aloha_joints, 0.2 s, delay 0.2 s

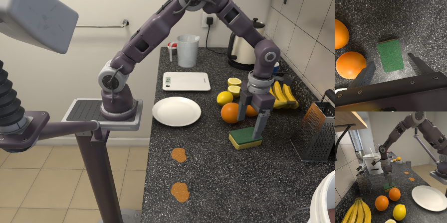R joints 4 39 3 91 -3 50 -17, 549 -63 72, 1 0 -100, 29 -96 0, 86. Camera 294 -666 584, -2 80 -60, 100 2 0
[0.078, 0.685, 0.061, 1.587, -0.047, 0.865, -0.295, 0.78]

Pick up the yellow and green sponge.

[0.071, 0.760, 0.049, 1.640, -0.048, 0.734, -0.294, 0.78]
